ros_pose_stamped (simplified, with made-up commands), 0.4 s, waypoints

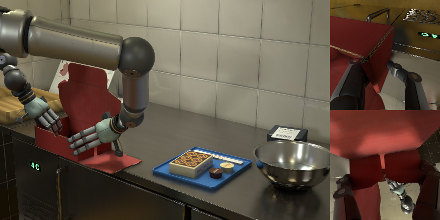R 503 -88 50, 0 82 -58, -100 5 7, 126, tips 0 -86 138, 23 82 141, 0 89 137, -23 85 140. L 499 132 37, 39 -33 -86, 6 94 -33, 7, tips 0 12 143, 23 -12 146, 0 -13 146, -23 -14 146. Base. Camera -558 -1325 632, 73 63 -28, 65 -76 0
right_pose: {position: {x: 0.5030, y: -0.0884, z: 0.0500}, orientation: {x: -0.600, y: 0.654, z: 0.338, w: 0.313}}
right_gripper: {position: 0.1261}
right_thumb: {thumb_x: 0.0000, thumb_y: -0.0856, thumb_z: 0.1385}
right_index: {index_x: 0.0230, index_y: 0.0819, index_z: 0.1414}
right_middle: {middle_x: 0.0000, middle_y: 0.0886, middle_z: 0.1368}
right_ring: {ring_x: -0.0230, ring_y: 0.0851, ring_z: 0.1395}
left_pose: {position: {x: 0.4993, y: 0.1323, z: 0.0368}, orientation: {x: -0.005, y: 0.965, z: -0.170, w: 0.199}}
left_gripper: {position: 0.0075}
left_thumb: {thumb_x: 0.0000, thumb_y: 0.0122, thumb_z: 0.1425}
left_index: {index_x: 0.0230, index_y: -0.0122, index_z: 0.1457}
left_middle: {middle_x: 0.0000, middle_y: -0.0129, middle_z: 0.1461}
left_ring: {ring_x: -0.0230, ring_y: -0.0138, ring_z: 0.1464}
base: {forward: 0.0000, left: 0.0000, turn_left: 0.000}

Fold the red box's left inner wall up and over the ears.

right_pose: {position: {x: 0.5028, y: -0.0887, z: 0.0469}, orientation: {x: -0.598, y: 0.657, z: 0.336, w: 0.313}}
right_gripper: {position: 0.1259}
right_thumb: {thumb_x: 0.0000, thumb_y: -0.0700, thumb_z: 0.1457}
right_index: {index_x: 0.0230, index_y: 0.0659, index_z: 0.1475}
right_middle: {middle_x: 0.0000, middle_y: 0.0865, middle_z: 0.1379}
right_ring: {ring_x: -0.0230, ring_y: 0.0694, ring_z: 0.1464}
left_pose: {position: {x: 0.4998, y: 0.1312, z: 0.0342}, orientation: {x: 0.010, y: 0.976, z: -0.085, w: 0.199}}
left_gripper: {position: 0.0000}
left_thumb: {thumb_x: 0.0000, thumb_y: -0.0014, thumb_z: 0.1370}
left_index: {index_x: 0.0230, index_y: -0.0048, index_z: 0.1426}
left_middle: {middle_x: 0.0000, middle_y: -0.0006, middle_z: 0.1404}
left_ring: {ring_x: -0.0230, ring_y: 0.0019, ring_z: 0.1390}
base: {forward: -0.0001, left: 0.0000, turn_left: 0.000}
